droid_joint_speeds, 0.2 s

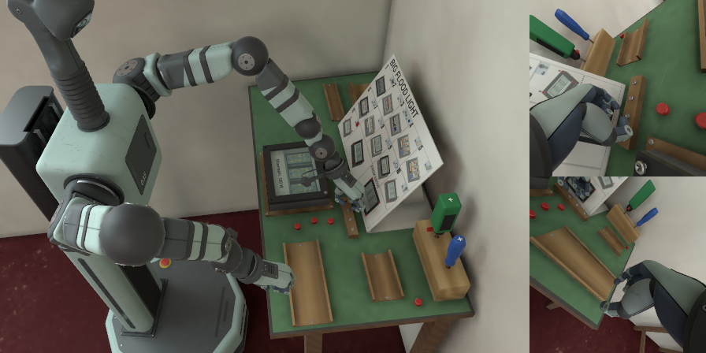R joints 139 27 15 133 19 29 -19, 445 -201 891, 0 1 -100, 99 12 0, 23, tips 12 14 104, 13 64 105, 5 37 62, -9 34 55. L joints 109 5 18 78 -1 1 -33, 615 84 812, 0 -1 -100, -87 50 -1, 9, tips 15 -24 91, 15 -55 92, 5 -37 62, -8 -34 55. Torso joints 711. Base. Camera 536 -674 1869, -12 63 -77, 99 9 -8

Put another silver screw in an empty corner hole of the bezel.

[0.00, 0.00, 0.00, 0.00, 0.00, 0.00, 0.00, 0.71, 0.000, 0.000, 0.000, 0.000, 0.000, 0.000, 0.000, 0.000, 0.000, 0.000, 0.000, 0.000, -0.09, -0.01, -0.01, -0.04, -0.02, 0.04, -0.01, 0.89, 0.000, 0.000, 0.000, 0.000, 0.000, 0.000, 0.000, 0.000, 0.000, 0.000, 0.000, 0.000, 0.000, 0.000, 0.000, 0.00]
